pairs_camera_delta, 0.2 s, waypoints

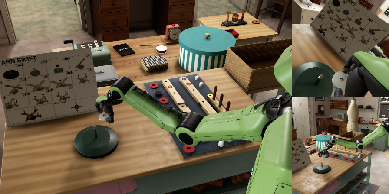R -169 88 1267, -5 83 55, -62 -46 64, 23, tips 17 20 106, 17 73 107, 6 45 63, -10 43 56. Base. Camera 947, 1 -80 -60

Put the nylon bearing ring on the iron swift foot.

position x=-32 y=+5 z=-24 rotation rx=+0.1 ry=-4.4 rz=+0.5 grip=-15 thumb thumb_x=+0 thumb_y=+7 thumb_z=-2 index index_x=+1 index_y=-8 index_z=-2 middle middle_x=+0 middle_y=+0 middle_z=+0 ring ring_x=+0 ring_y=+0 ring_z=+0 | base forward=+0 left=+0 turn_left=+0.0
